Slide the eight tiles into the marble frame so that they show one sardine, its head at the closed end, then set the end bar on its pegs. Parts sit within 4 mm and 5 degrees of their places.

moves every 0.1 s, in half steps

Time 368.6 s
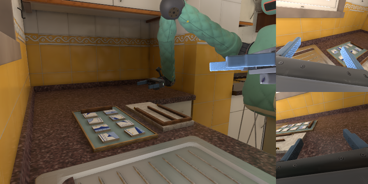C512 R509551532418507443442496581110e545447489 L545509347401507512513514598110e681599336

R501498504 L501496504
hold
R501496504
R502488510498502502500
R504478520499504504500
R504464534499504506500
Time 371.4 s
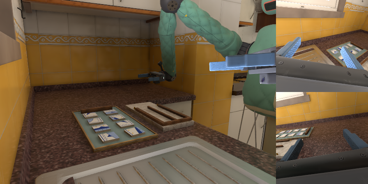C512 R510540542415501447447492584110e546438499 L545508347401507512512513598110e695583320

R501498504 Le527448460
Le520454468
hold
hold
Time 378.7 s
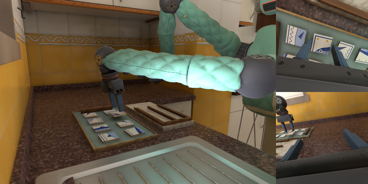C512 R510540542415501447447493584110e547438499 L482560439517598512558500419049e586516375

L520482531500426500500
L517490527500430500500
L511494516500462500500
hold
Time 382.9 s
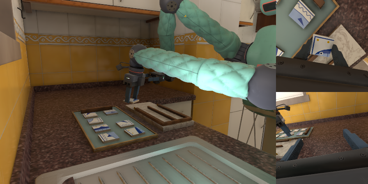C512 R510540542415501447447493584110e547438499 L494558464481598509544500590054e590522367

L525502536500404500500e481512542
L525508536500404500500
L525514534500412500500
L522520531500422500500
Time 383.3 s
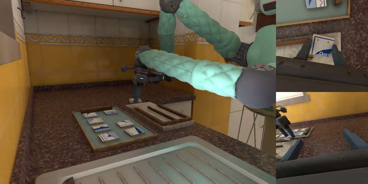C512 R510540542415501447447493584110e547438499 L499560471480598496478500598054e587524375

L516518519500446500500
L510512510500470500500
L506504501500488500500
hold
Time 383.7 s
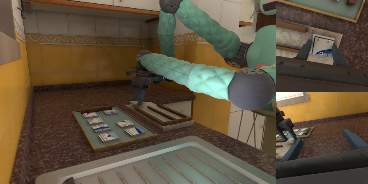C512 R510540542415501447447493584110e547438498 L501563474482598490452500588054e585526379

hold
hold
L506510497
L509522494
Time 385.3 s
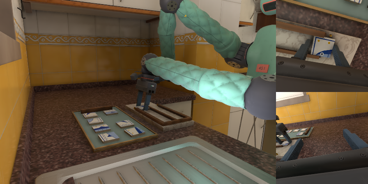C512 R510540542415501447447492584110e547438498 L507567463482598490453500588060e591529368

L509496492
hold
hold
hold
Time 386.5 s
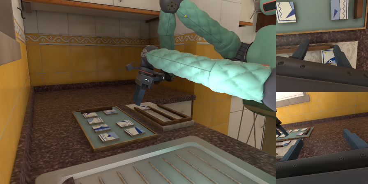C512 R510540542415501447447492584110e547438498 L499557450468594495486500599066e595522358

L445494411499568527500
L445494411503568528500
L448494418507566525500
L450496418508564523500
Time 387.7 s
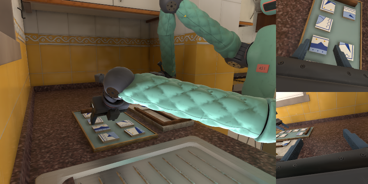C512 R510540542415501447447493584110e547438499 L471562406465570562587500549066e613539340

L499502492500506502500
L502496498500502500500
hold
L502498500
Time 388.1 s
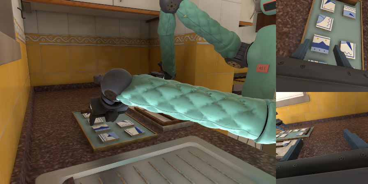C512 R510540542415501447447493584110e547438499 L471562405466570563588500548066e613540341

hold
hold
L502496502
L502496502
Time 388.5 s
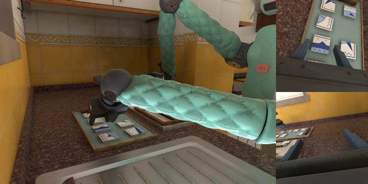C512 R510540542415501447447493584110e547438499 L471562405466570563588500548066e612540341

hold
hold
L498510511500502500500
L493524520
L494528521500502500500
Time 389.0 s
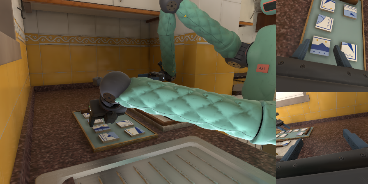C512 R510540542415501447447492584110e547438499 L470565408467570563588500547066e611541343

L496522511
L499512504
hold
L504498499
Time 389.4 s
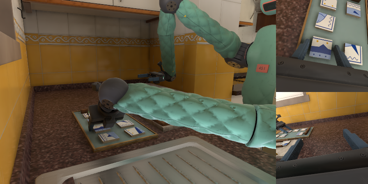C512 R510540542415501447447493584110e547438499 L469569409467570563588500547066e610543345

L504496499500500500478
hold
hold
hold
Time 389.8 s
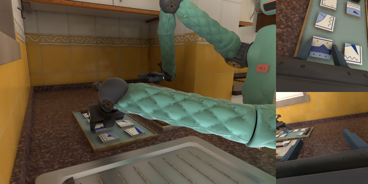C512 R510540542415501447447493584110e547438499 L469569409467570563588500547054e610543345

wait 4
L504496499
hold
hold
L504480499
L504464499
L505450505500496502500
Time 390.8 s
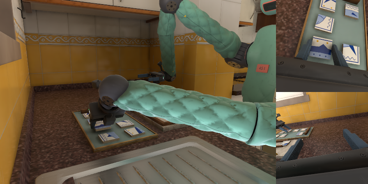C512 R510540542415501447447493584110e547438499 L469565409467570563588500547054e610541344

L511450516500488500500
L519458539500474500500
L528468562500460500500
L532480575500452502500
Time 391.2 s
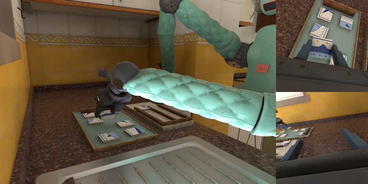C512 R510540542415501447447493584110e547438499 L471558415459570558581500559054e613537340

L535488577500450500500e503494495
L535496579502450500500e492502510
L536498585502448500500
L536498583500446500500
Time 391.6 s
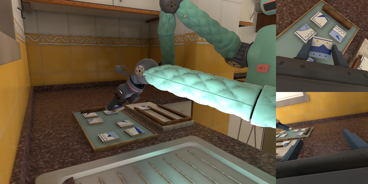C512 R510540542415501447447493584110e547438499 L478556432440570539555500584054e613536339

L539496588500442500500
L542494594500436500500
L548496603500432500500
L548502607500428500500
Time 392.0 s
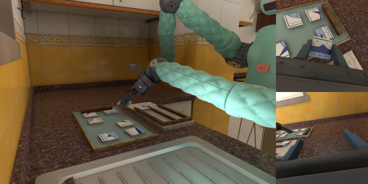C512 R510540542415501447447493584110e547438499 L487556454429570506509500600054e603538353

L551510611500426500500e422518639
L548518603500432498500e423476632
L542520586500442498500e433440610
L530516553500462500500e455444575
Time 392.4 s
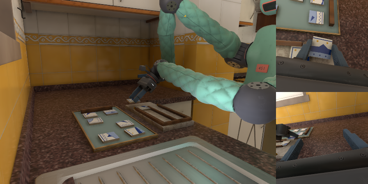C512 R510540542415501447447493584110e547438498 L496560476434570473461500592054e587533378

L517512525500480500500e477472543
L507504507e490492522
Le496502511
hold
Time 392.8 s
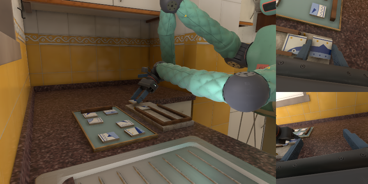C512 R510540542415501447447492584110e547438498 L498562479437570467453500588054e584529383

L502498500500500500500
hold
hold
L506508497e498490500
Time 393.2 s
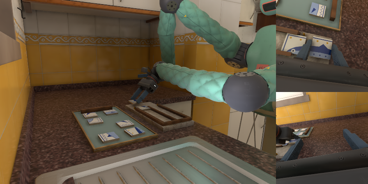C512 R510540543415501447447493584110e547438498 L498562479437570467453500588054e584529383

L507520493e497470494
L506518491e497470494
L505510493500500500510e498480498
L504504497500500498506e498494502
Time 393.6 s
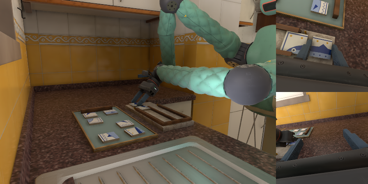C512 R510540542415501447447493584110e547438498 L499566478437570466453500588054e584522381

Le499500504
L504498499500500500500
L504498497
L510496488
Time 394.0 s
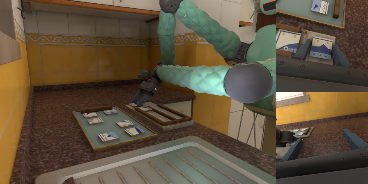C512 R510540542415501447447493584110e547438498 L499566478437570466453500588060e584522381

L516494477
L523494461
L529494450
L531496446
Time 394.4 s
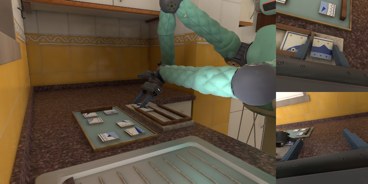C512 R510540542415501447447493584110e547438498 L502566472437570466453500588060e587522373

L529498448
L523498461
L516498477
L506496491
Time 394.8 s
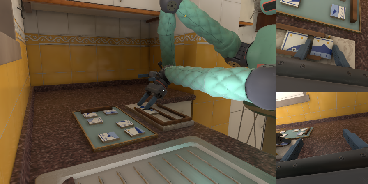C512 R510540542415501447447492584110e547438499 L507566463437570467453500588060e591522365

L504496497
hold
hold
L502482502
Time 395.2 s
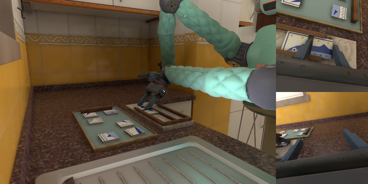C512 R510540542415501447447493584110e547438499 L507566462437570466453500588060e591522365

L500468502
L499460496
L501464482500500500506
L499468451502498500500e518482464
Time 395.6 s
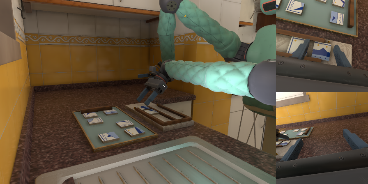C512 R510540542415501447447493584110e547438499 L507559460437570466453500588066e591518364

L496474423
L493484398502496498500
L493494385501496496500
L492498379502496498500
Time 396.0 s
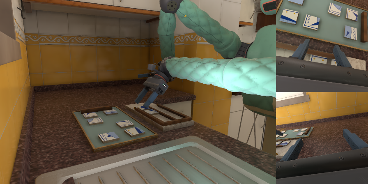C512 R510540542415501447447492584110e547438498 L505556438440572466451500587066e600516350

L492498381502496498500
L491502377e557502433
L493508383502496498500e552500441
L494516389
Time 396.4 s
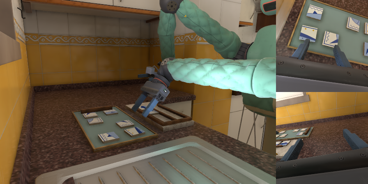C512 R510540542415501447447492584110e547438499 L503558413442573465448500586066e612515335

L495520407
L497518440500498500500
L498514470
L500506490
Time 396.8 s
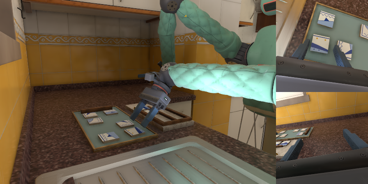C512 R510540542415501447447492584110e547438499 L502562402442573465448500585066e619517329

hold
hold
hold
hold
L495510493
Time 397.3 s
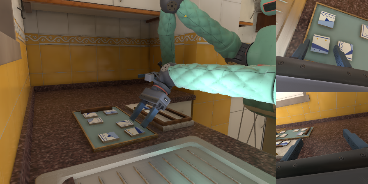C512 R510540542415501447447493584110e547438499 L502562402442573464447500585066e619517329

L488522488
L488528488
L492522491
L497512496
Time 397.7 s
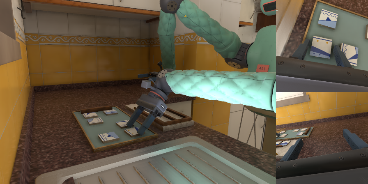C512 R510540542415501447447493584110e547438499 L499568400442573464447500585066e619520329

L502504500
hold
L504498499500500500478
hold
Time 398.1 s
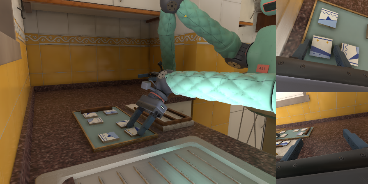C512 R510540542415501447447493584110e547438499 L499569400442573464447500585066e619521329

hold
L502498500
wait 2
L502482500
L502466500
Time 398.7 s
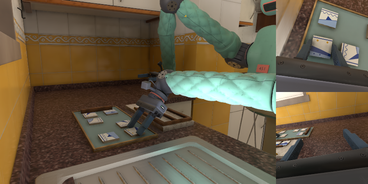C512 R510540542415501447447493584110e547438499 L499568400442573464447500585054e619520329

L503452508e491478506
L504450520
L503454550
L503468581500502500500
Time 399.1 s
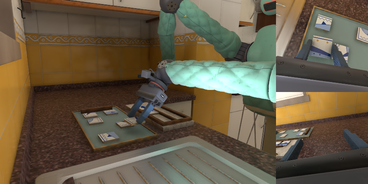C512 R510540542415501447447492584110e547438499 L499559402442573464447500585054e616515331

L500480612
L500490622500502500500e434500573
L502496634500504500500
L504496633
